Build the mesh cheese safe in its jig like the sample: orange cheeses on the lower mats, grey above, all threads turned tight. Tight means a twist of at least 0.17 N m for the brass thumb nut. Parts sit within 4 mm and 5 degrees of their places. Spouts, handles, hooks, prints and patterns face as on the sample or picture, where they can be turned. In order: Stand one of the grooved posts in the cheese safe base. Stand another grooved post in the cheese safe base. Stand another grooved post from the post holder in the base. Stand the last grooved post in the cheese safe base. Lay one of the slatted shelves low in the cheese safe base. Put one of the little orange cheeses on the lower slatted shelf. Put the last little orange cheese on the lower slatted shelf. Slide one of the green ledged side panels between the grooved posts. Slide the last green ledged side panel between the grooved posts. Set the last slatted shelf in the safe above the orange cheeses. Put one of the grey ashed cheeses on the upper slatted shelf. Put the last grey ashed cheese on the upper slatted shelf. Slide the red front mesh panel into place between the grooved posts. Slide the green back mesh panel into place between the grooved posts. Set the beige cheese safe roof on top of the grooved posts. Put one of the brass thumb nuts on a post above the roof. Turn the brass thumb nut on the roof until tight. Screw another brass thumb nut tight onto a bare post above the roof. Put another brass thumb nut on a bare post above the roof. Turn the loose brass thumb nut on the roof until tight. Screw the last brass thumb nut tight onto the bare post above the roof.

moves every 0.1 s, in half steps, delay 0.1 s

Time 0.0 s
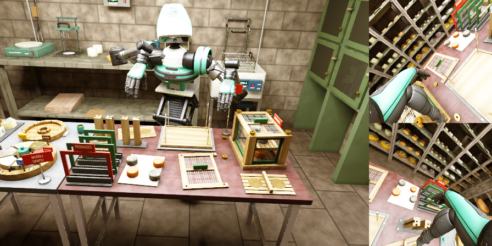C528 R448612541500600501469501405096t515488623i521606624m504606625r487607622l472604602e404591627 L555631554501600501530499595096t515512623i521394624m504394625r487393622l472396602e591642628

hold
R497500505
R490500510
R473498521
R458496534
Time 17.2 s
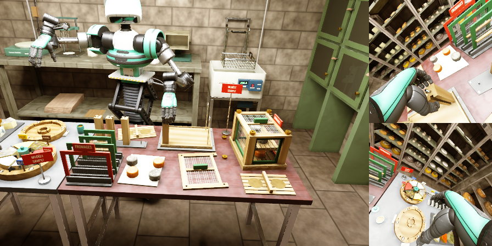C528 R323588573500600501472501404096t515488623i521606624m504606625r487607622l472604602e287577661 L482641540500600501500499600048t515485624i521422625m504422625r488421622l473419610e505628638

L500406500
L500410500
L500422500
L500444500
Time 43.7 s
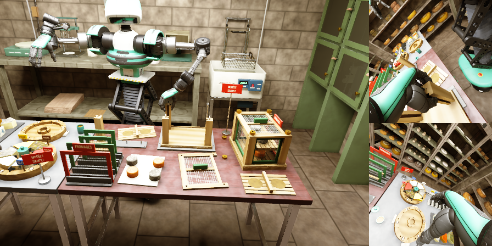C528 R323588574500600501472501404096t515488623i521606624m504606625r487607622l472604602e287577661 L482651582499600498600501498027t515474624i521432625m505432625r488436622l472434609e531576653

Lt500501500i500499500m500499500l500499500
Lt500501500i500499500m500499500r500498500l500498500
Lt500502500i500498500m500498500r500497500l500497500
Lt500502500i500497500m500497500r500497500l500497500
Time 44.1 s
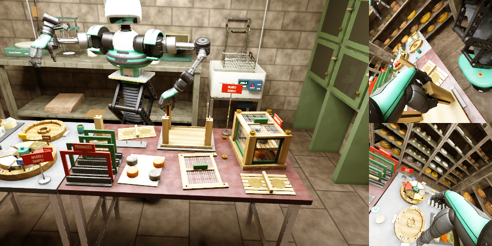C528 R323588574500600501472501404096t515488623i521606624m504606625r487607622l472604602e287577661 L482651582499600498600501498031t515476624i521430625m505430625r488435622l472432609e531576653

Lt500506500i500494500m500494500r500493500l500493500
Lt500511500i500490500m500491500r500488500l501488500
Lt500509500i500493500r500488500l501489500
Lm499496500r500492500l500492500
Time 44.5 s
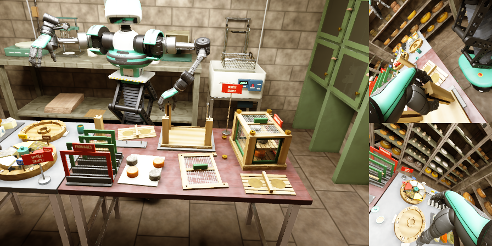C528 R323588574500600501472501404096t515488623i521606624m504606625r487607622l472604602e287577661 L482651582499600498600501498049t515485624i522421625m505421625r488423622l473421610e531576653

hold
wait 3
L498496500
L498490500
L500478500
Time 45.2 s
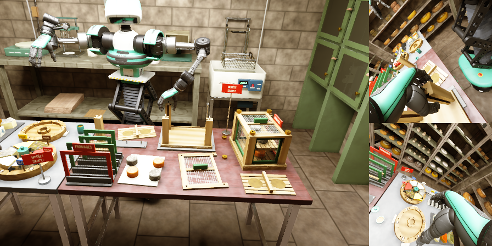C528 R323588573500600501472501404096t515488623i521606624m504606625r487607622l472604602e287577661 L482650582499600498600501498051t515487624i522420625m504420625r488420622l472417610e531576653

L500456500
L496432499e503502516
L489412496
L480404492
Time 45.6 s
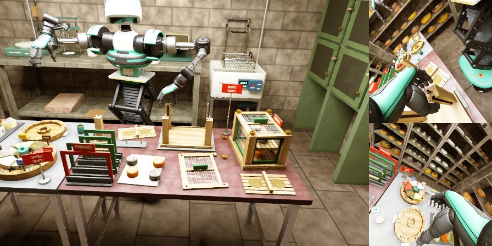C528 R323588573500600501472501404096t515488623i521606624m504606625r487607622l472604602e287577661 L481640582499600498600501498051t515487624i522420625m504420625r488420622l472417610e531576656

L467410486
L449424477
L429452469500502500500
L416480463
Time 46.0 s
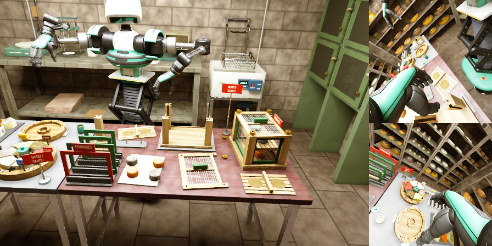C528 R323588574500600501472501404096t515488623i521606624m504606625r487607622l472604602e287577661 L473623579499600498600501497051t515487624i522420625m504420625r488420622l472417610e530576649

L404502457500502500500
L398516454502502500500
L394524455500504500500
L396526455
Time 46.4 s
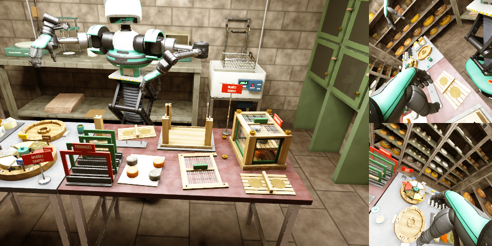C528 R323588574500600501472501404096t515488623i521606624m504606625r487607622l472604602e287577661 L454624570500600499600500496051t515487624i522420625m504420625r488420622l472417610e524579631

L396526455500502500500e448514416
L396526455500502500500e437512416
L396526455e430512420
L396528455498502500500e425516427
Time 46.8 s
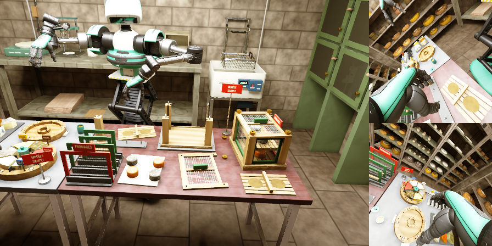C528 R323588573500600501472501404096t515488623i521606624m504606625r487607622l472604602e287577661 L433629560500600500600500494051t515487624i522420625m504420625r488420622l472417610e512582614

L396528455498504500500e418516430
L396528455e410516435
L398528454500502500500e408514444
L402530457500502500500e406514453
